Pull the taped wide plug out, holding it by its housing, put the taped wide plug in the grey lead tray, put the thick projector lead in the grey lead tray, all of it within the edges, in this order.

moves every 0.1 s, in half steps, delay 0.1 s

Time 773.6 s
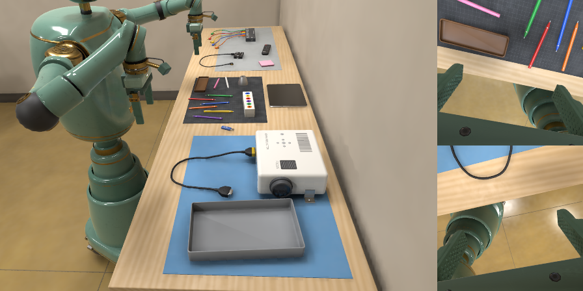C535 R439616463500600499495499400110e388588420 L468627635501600500494500400110e420591686

hold
R500504500 L500504500
R500516500e500512500 L500518500e501506502
R500532500e501526497 L500532500e501518504
R502546499e501538497 L501546502e503532505
R502554499e501542497 L503552501e503538505
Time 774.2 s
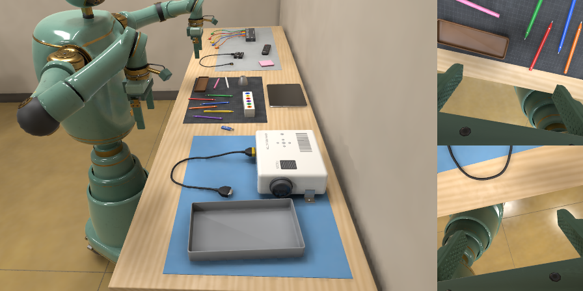C535 R439623463500600499495499400110e388593420 L468634635500600500494500400110e420595686

R500550500e501542497 L500548500e505540504
R498546501501500502500e503544498 L497546499e505542504
R499542498e503544498 L498542501e505542504
R499544498e501544497 L500544500e505542504
R498542501e501542497 L500542500e505540504
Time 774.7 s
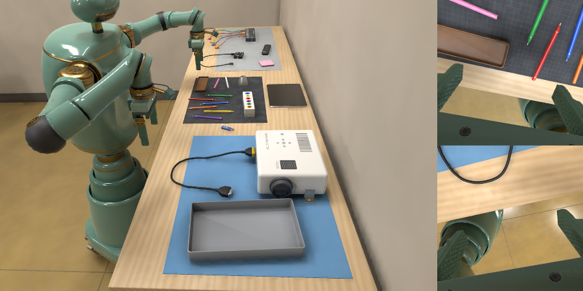C535 R439636463499600499495499400110e389605419 L468647635501600500494500400110e421607688

R497536502499500498500e503542498 L497534499e505540504
R497520499e504534499 L497518499e505532504
R497506499e502518499
L498498501
hold
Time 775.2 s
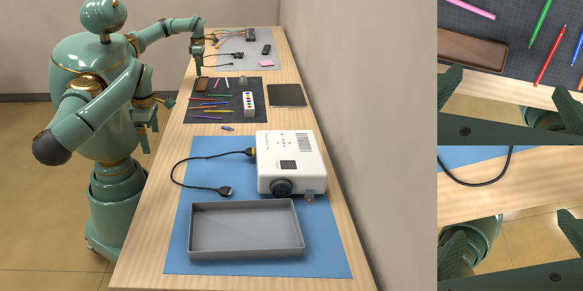C535 R439641463500600499495499400110e389612419 L468652635501600500494500400110e422613688

hold
hold
R519506507499500496497
R539510515501500490491
R561518527501502487500
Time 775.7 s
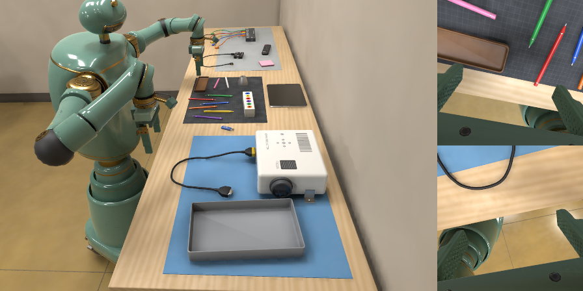C535 R443642465503600499495499400101e393613419 L468652635500600500494500400110e422613688

R580522534499502484493
R592526538498502479500
R597526542500502478493e578548528
R598528543500502478500
R600528542499502477493
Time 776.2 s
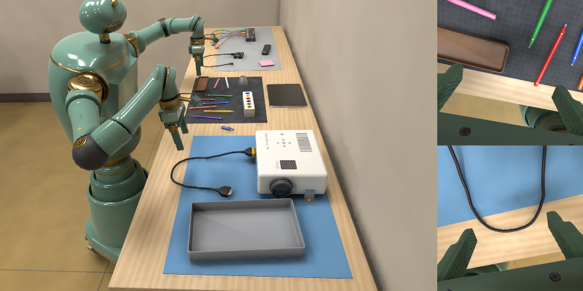C535 R468650475520598498493499400087e414624426 L468652635501600500494500400110e422613688

R599526540499502477500
R596526540499502477493e559558550
R599526540501502476500e555564557
R599526540499502477494e550562561
R590524539499502477500e542556561
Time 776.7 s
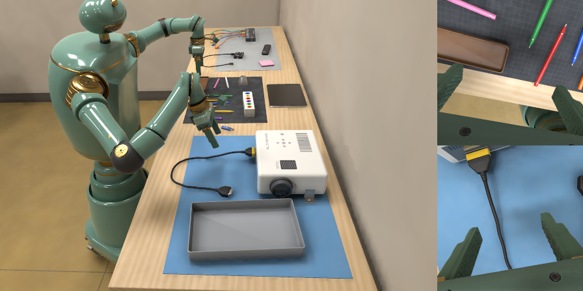C535 R496657486539592496491499400067e431639441 L468652635501600500494500400110e422613688

R580520534498500479500e532548556
R561514524499500484500e523536545
R540508517500500488500
R520504508
R506500501501500497497
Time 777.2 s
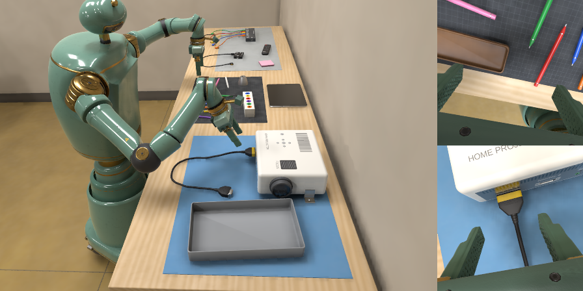C535 R510661492549587495491500400067e437647451 L468652635500600500494500400110e422613688

R499498498501500497497
hold
hold
hold
R508514497499500498500
R520528494499498496500
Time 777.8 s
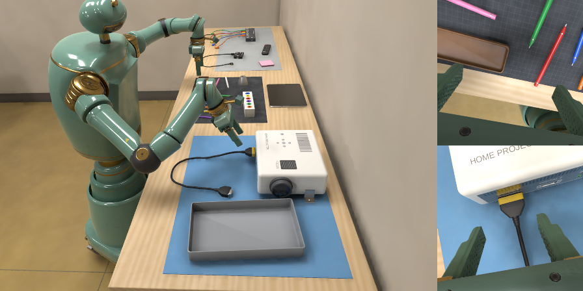C535 R511661491550586495491500400064e436648451 L468652635500600500494500400110e422613688

R528540491501494494500
R532546491500494493500
R531542492498496494500
R524534496499498496500
R518528498
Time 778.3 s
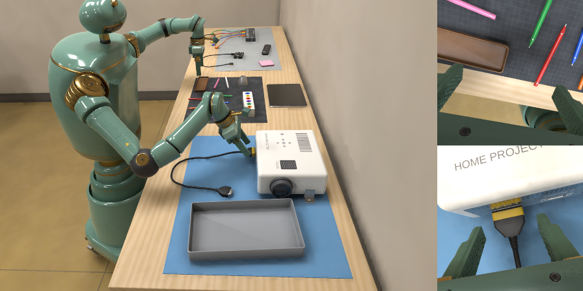C535 R518673489554584497495500400064e434654454 L468652635500600500494500400110e422613688

R515524497
R509514499
hold
hold
R499498498500500500460
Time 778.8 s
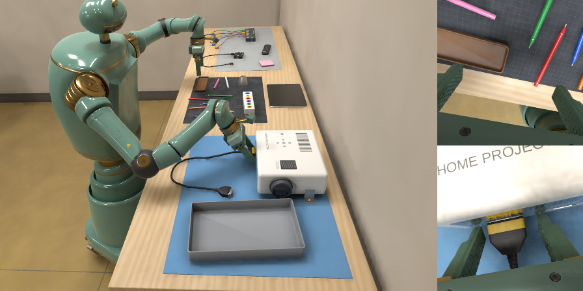C535 R521677489554584497495500400064e434655455 L468652635500600500494500400110e422613688

R500498500500500500460
R500498500500500500460
R499498496500500500461
hold
hold
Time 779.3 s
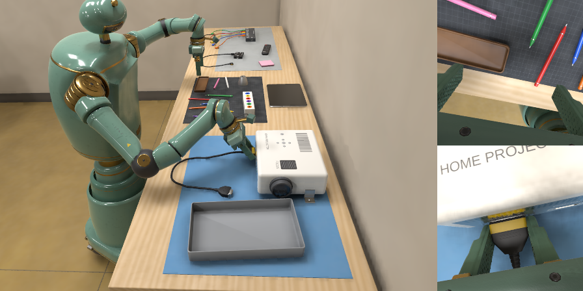C535 R521677490554584498496500400039e434655455 L468652635500600500494500400110e422613688

hold
R491498497
R483498497
R474498498
R466498499
R465498497
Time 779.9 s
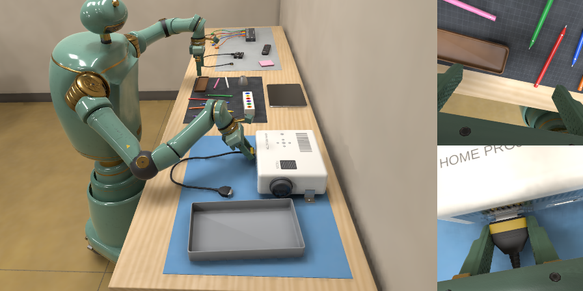C535 R517677489555584498495500400039e432656453 L468652635500600500494500400110e422613688

R476500499
R482502502
R484498501
R488496500 L497498499
hold
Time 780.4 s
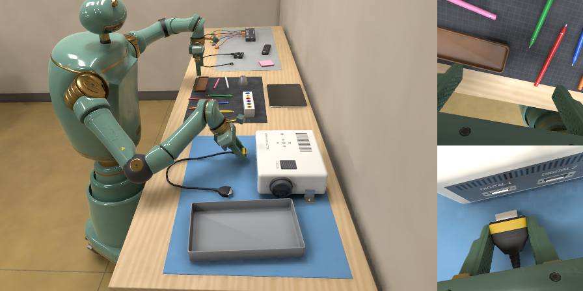C535 R512677489554584498495500400039e429656450 L468652635500600500494500400110e422613688

hold
R499482496
R498458487
R499436477497502499500
R501422468
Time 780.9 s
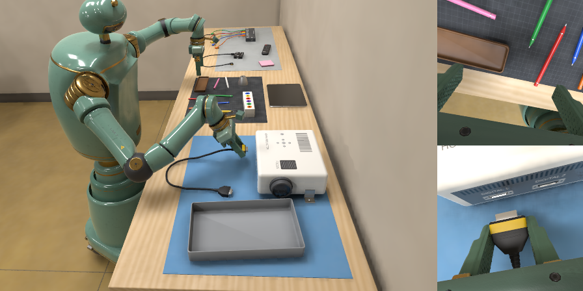C535 R512669487554584497495499400039e431652448 L468652635500600500494500400110e422613688

R501414454498502501500
R500414442497502502500
R500422431496502501500
R500432421496504501500
R500444413496504501500e490470478
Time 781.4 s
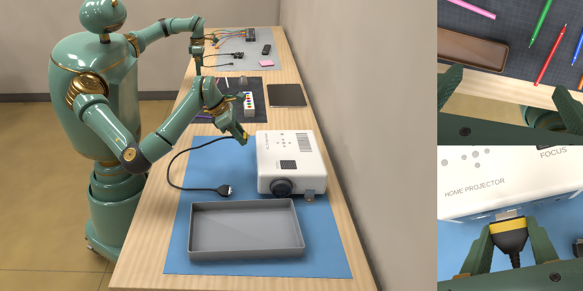C535 R513647470554584493492496400039e431639441 L468652635500600500494500400110e422613688

R503454407496504501500
R506464400493506500500
R509474398493506500500
R513488400493504500500
R518496397493504500500
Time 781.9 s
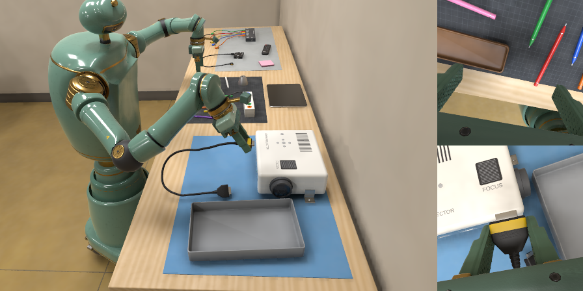C535 R515639442552584487488491401039e428633436 L468652635500600500494500400110e422613688

R522508399494506499500
R525520400494506499500
R524532402492506498500
R523540408492506498500
R522550414493504500500
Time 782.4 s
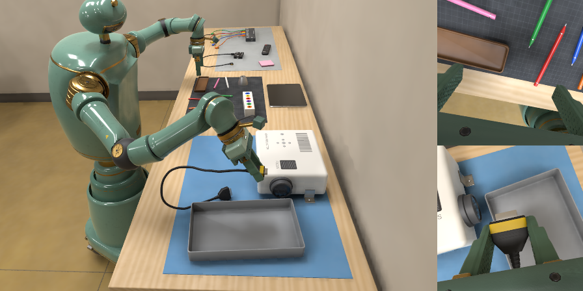C535 R521645415551584480484487402039e430632437 L468652635500600500494500400110e422613688

R520560422494504499500
R518564433493504497500
R514560445
R510548460494502499500
R507532474
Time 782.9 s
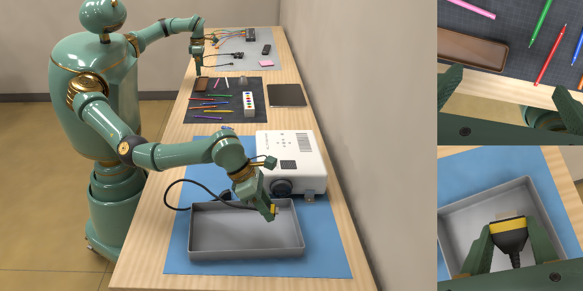C535 R525661397551583476482483403039e433632440 L468652635500600500494500400110e422613688

R504516488
hold
hold
hold
R498520497
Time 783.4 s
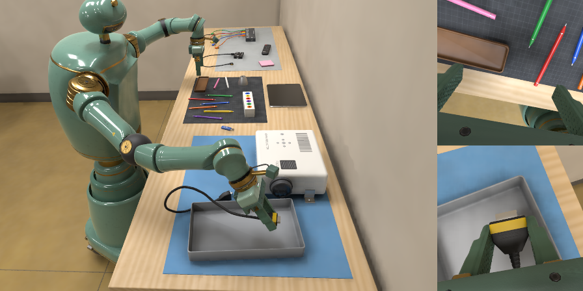C535 R526663396551582475481482403039e434632441 L468652635500600500494500400110e422613688

R497540492
R496548491500498500500
R496546493
R498542497
R499532498
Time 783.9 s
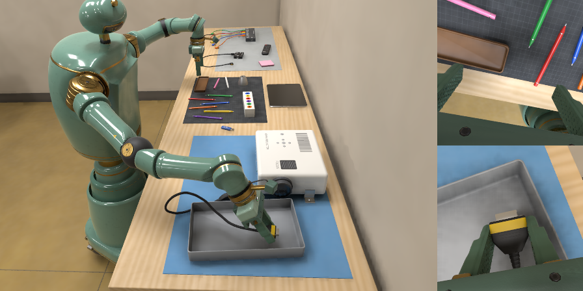C535 R525676394551583476482483403039e434635442 L468652635500600500494500400110e422613688

R498518501
R498506501
hold
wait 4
R500496500
hold
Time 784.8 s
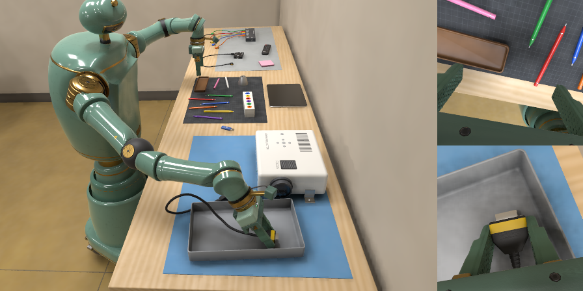C535 R525678394551583476482482403039e434636442 L468652635500600500494500400110e422613688

hold
hold
R497500499500500500523
hold
R500498500
hold
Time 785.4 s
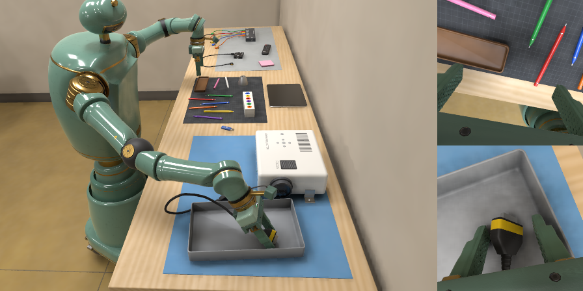C535 R525678394551583476482483403062e434636442 L468652635500600500494500400110e422613688

R497488499
R494468499
R491444501
R486422504
R472424519501498504500
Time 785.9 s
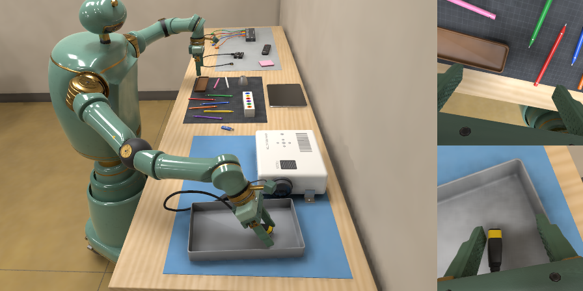C535 R524669394551583476482482403062e432634439 L468652635500600500494500400110e422613688

R448440541499496510500
R431468560500494514500
R424496570502492518500e439514466
R421512576502492521500
R421516576502492521500
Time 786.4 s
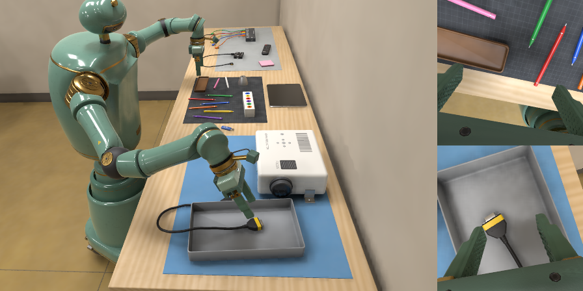C535 R508659409543587477489480403062e416638430 L468652635500600500494500400110e422613688

R421516576502492521500
R422516578502492521500
R423514575503492519500
R428514569502494518500
R440512559501494516500
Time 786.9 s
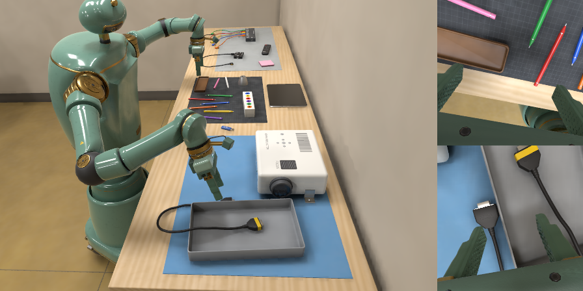C535 R487663429530593479499479402062e404634424 L468652635500600500494500400110e422613688

R458508542503496512500
R475506524503498508500
hold
R497500502
hold
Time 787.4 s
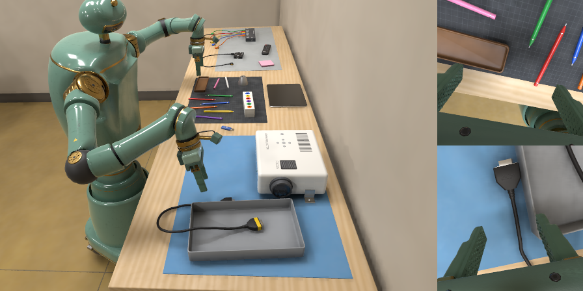C535 R480665437523595480503479402062e402632423 L468652635500600500494500400110e422613688

hold
R506510494500502500464
R513524487500504500463
R514538486
R514546486
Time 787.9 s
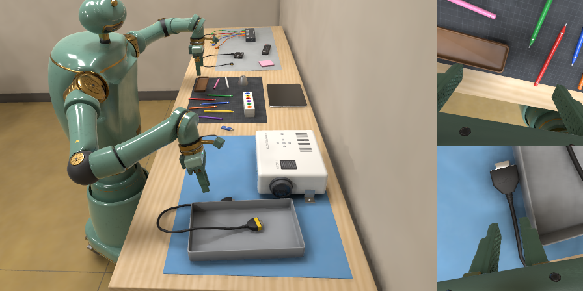C535 R482670435523595480501480402025e403635424 L468652635500600500494500400110e422613688

R511544488
R509538492
R506530494
R504522495
R501514497
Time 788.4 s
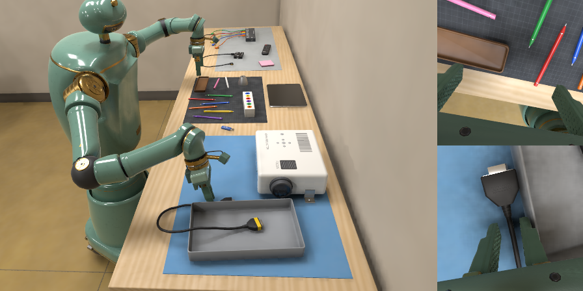C535 R484680433523595480501479402025e403639426 L468652635500600500494500400110e422613688

hold
hold
hold
R500500500500502500475
hold
hold
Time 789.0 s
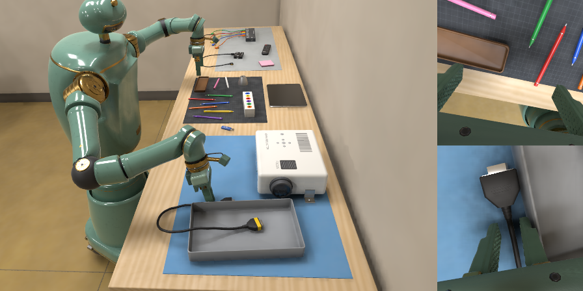C535 R484681432523595480500479402009e403639426 L468652635500600500494500400110e422613688

R500498500
hold
hold
hold
R500482500
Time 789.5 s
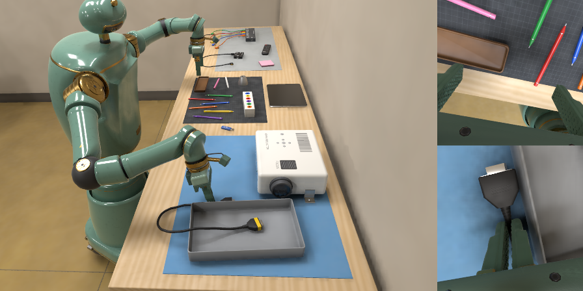C535 R484680432523595480500479402006e403639426 L468652635500600500494500400110e422613688

R500462500
R502442499
R507428496
R532434486505500497500
R558452476510502493500e556506523
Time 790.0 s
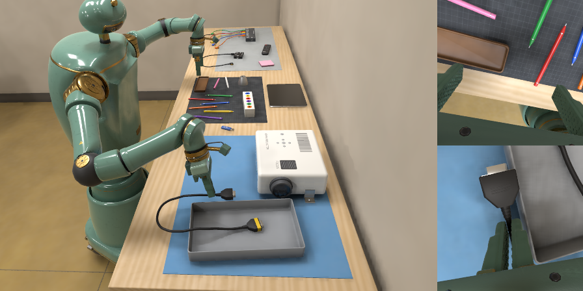C535 R486667431523595480500480402006e408635426 L467652635500600500494500400110e422613688

R576476467512504492500
R586494463511506491500
R588504463511506491500
R587504464509506489500
R579504467509506489500
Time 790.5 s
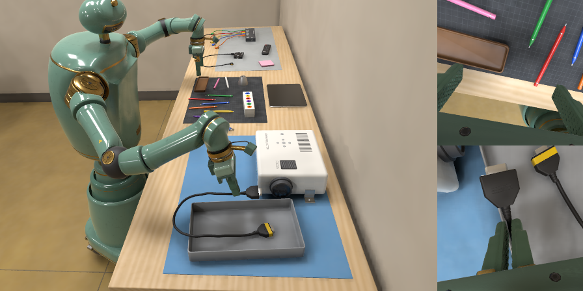C535 R508663422528596492495493400006e428636437 L468652635500600500494500400110e422613688

R569504471508506490500
R552502478504504492500
R535502484501502494500
R515500490501502497500
hold
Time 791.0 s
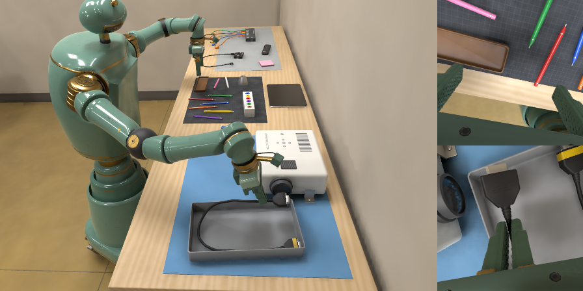C535 R523664416533594498492500400006e440628446 L468652635500600500494500400110e422613688

hold
R500502500
R500500500
hold
R497502499
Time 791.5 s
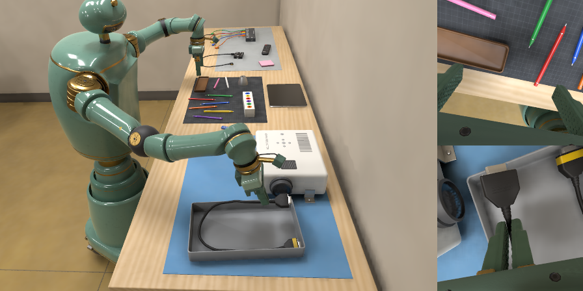C535 R523664416534594497491500400006e440628446 L468652635500600500494500400110e422613688

R497514495
R497528492499500498500
R496540491
R493544490
R494540492
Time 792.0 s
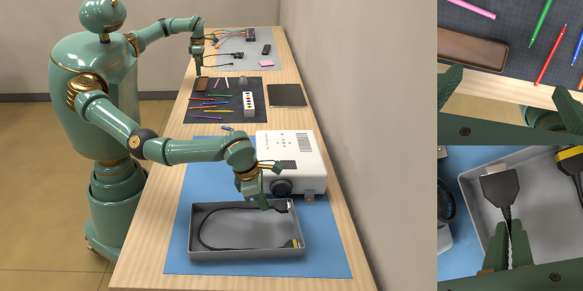C535 R522671414534594497491500400006e438632445 L468652635500600500494500400110e422613688

R497536495
R499528498
R498522501
R498512501
hold
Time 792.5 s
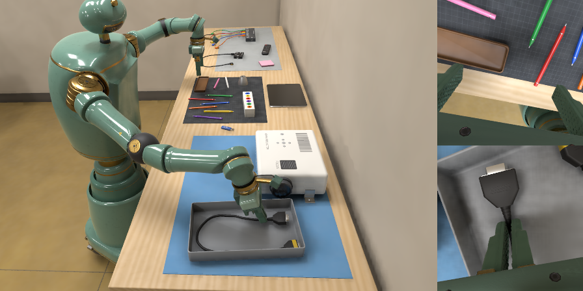C535 R522680413534594497491500400006e438635446 L468652635500600500494500400110e422613688

hold
hold
R500500500500500500524
hold
R500498500
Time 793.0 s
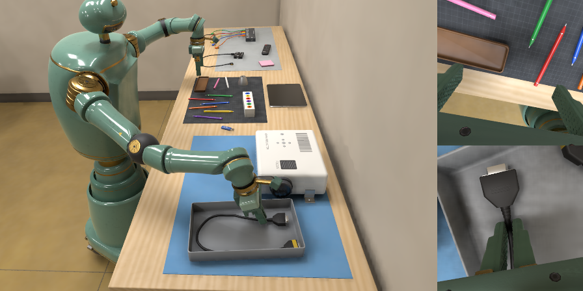C535 R522680413534594497491500400030e438634446 L468652635500600500494500400110e422613688

hold
R500488500
R500468500
R496444501
R489422502500500500503
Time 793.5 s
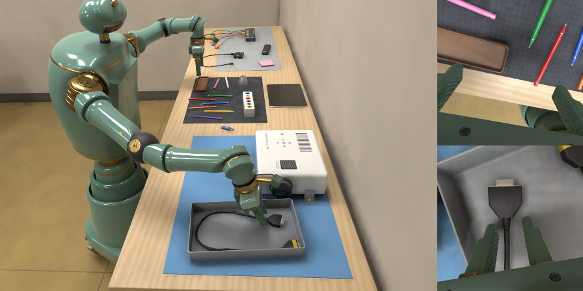C535 R522675413534594497491500400030e438632445 L468652635500600500494500400110e422613688

R482414505500500500529
R472416509
R467434508500500500511
R471454507
R482472505
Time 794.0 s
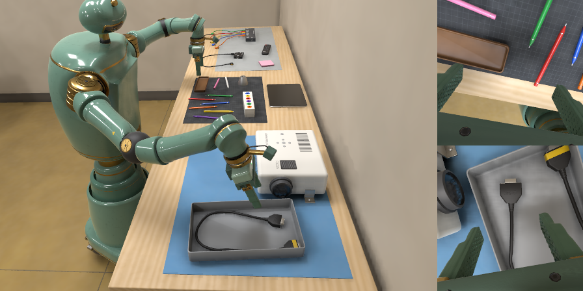C535 R516655415535594496491499400070e433630440 L468652635500600500494500400110e422613688

R492488503
hold
hold
hold
hold
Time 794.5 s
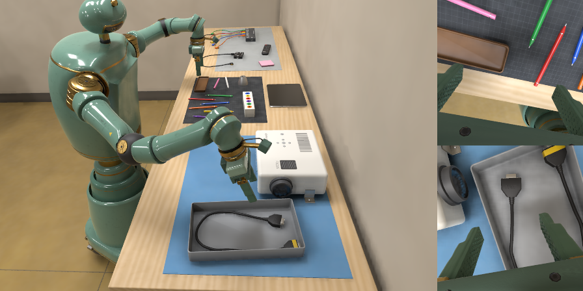C535 R514652415535594496491500400070e433630439 L468652635500600500494500400110e422613688

hold
hold
hold
hold
hold
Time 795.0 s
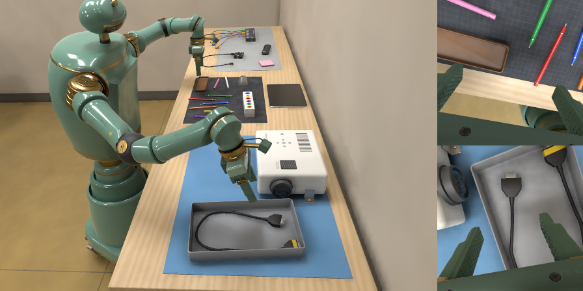C535 R514652415535594496491500400070e433630439 L468652635500600500494500400110e422613688

done
